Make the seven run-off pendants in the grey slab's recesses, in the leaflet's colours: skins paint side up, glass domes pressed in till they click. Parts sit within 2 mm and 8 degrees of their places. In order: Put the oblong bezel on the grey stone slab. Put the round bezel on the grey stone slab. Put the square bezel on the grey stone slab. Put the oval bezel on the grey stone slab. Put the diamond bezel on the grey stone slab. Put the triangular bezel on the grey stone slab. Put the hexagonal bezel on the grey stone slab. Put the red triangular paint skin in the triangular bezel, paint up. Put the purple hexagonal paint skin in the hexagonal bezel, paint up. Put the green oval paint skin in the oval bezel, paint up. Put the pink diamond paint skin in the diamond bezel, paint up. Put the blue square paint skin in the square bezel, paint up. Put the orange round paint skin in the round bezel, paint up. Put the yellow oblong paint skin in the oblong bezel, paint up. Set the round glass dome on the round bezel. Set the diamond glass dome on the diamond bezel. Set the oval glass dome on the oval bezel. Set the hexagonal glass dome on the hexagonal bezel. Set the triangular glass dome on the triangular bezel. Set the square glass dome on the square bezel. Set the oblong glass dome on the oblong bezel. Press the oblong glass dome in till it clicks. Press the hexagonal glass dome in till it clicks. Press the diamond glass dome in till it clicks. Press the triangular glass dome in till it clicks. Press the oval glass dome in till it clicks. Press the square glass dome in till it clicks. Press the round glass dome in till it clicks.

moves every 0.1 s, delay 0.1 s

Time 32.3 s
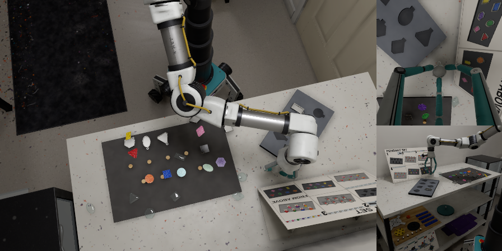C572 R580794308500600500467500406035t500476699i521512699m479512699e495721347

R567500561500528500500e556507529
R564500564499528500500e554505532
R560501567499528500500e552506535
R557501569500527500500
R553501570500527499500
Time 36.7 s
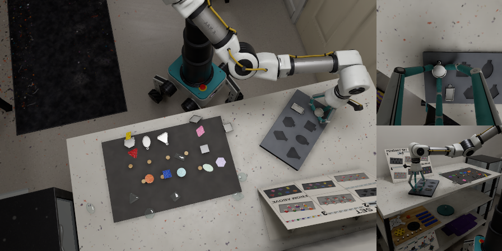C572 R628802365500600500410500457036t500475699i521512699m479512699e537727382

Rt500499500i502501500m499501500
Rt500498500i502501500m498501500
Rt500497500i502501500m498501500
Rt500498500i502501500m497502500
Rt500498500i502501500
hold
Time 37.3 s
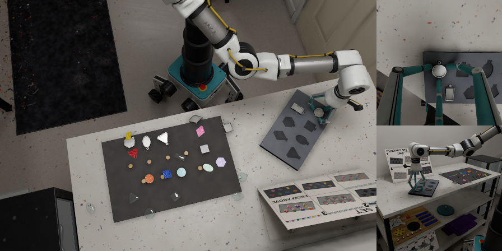C572 R628802365500600500410500457045t500471699i525514699m475514699e537727382

Rt500499501
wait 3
R497490501500498500500t500497500i502501500m498501500
R492482501500494501500t500496500i504502500m496502500
R478479498500483501500t500496500
R464483496500471502500
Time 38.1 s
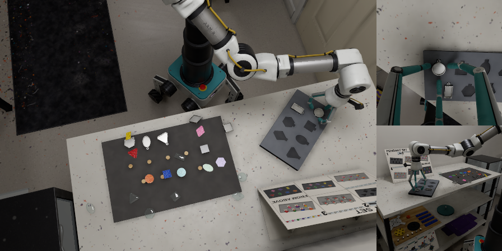C572 R627799365500600500411500454054t500467700i528516699m471516699e537728381

R453488493500462503500e459511468
R448492493500458504500e456508466
R446494493501457504500e454504466
R445495493502456504500e454502468
R444496493502456504500e454499469
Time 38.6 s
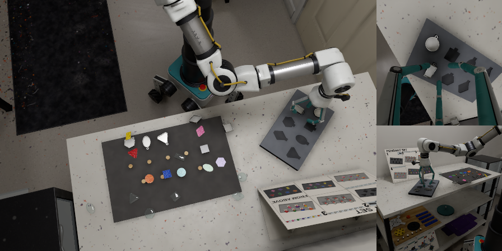C572 R607795361497600499447497415056t500466700i530517699m470517699e521732369

R445497493503456505500e454496470
R445498493503456505500e455493471
R445499493503456505500e454491472
R445499493504456504500
R445499493504456504500
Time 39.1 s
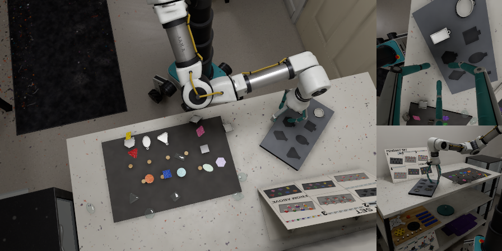C572 R585794357492600498507499400056t500466700i530517699m470517699e501731357

R446499493505456505500
R446500493505456505500
R446501493506456505500
R445502493506456505500
R445503493506456505500
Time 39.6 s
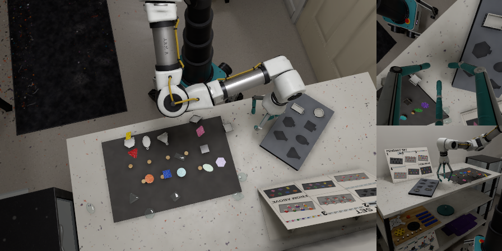C572 R562795354487599498564507424056t500466700i530517699m470517699e482725348

R446503493506457504500
R451504494506460504500
R456504495506465504500
R467505497505473503500e474482493
R476506497503481503500
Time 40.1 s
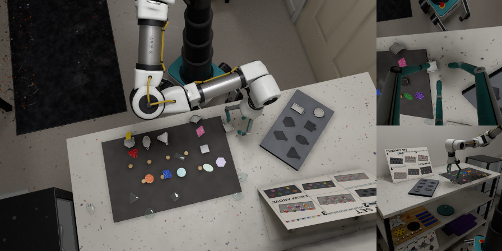C572 R541797351483599497594515471056t500466700i530517699m470517699e464717343

R487504499502489501500
hold
hold
hold
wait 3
R498505500
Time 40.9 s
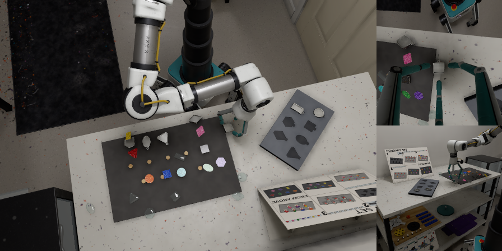C572 R537798350482598498597517484056t500466700i530517699m470517699e460714342

R496511500501500499500
R495515500
R496514500
R497512501
R498509501
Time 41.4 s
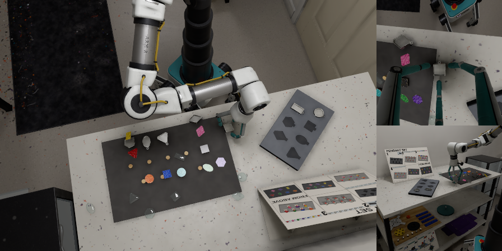C572 R535803349483599499597517484056t500466700i530517699m470517699e458715342

hold
hold
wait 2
Rt500503500i498499500m502499500
Rt500509500i493496500m507496500
Rt500512500i490494500m510494500
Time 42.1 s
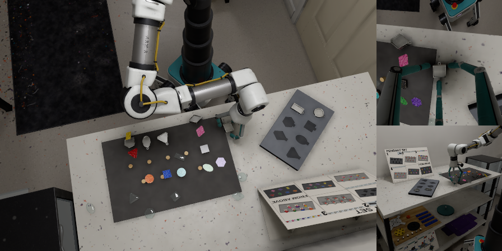C572 R535805349483599499597517484055t500466700i529517699m471517699e458716343

Rt500504499i495498499m505498499
Rt500507498i491495498m509495498
Rt500510496i486491495m512493496
Rt500510497i487491496
Rt500508498i491492497m508496498
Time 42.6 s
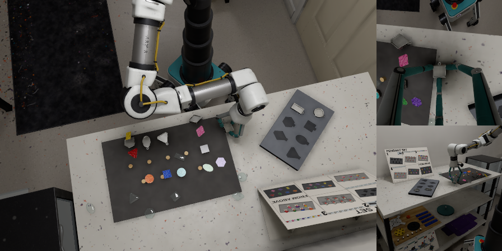C572 R535805349483599499597516484037t500475699i522514699m480511699e458716343

Rt500506499i494493498m506497498
Rt500505499i496493499m505497498
hold
Rt500506499
Rt500507498i493492498m506496498
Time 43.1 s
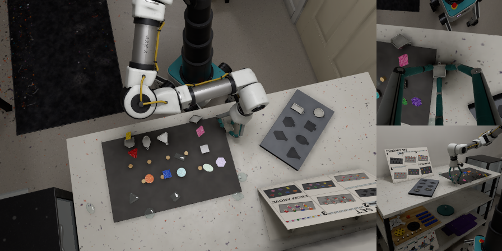C572 R535805349483599499597516484036t500475699i521513699m480512698e458715343

R500496502t500509498i491491497m508494498
R500488502t500510498i491490497m509494497
R506480501499505500500
R516474501498514501500m505496499
R529474501498524502500t500506499i492492498m500498501
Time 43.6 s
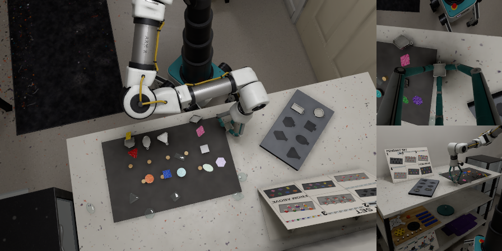C572 R535802349483599499597516483032t500477699i521512699m484509697e458715342

R539480501497533502500i492492497m500498500
R545487501497539502500m501498499
R548491502496542501500m502498499
R548493502495543501500t500496502i504506503m497503502
R548494501495543500500
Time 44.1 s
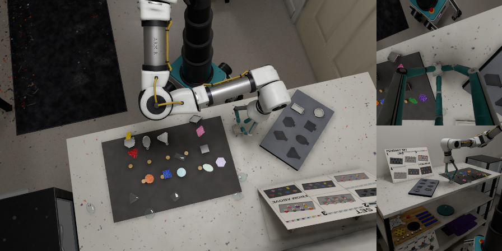C572 R550795350481598503580517442021t500482698i514504696m484508697e472719343

R542495501495538500500
R528497502497525500500
hold
hold
R501498501499501499500
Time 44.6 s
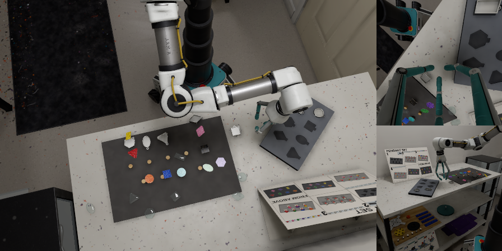C572 R565794350482598506546514412031t500478700i519511700m481511699e486724347

hold
R500499501
hold
R500499501t500497500i503501500m497502500
Rt500491500i508504500m492505500
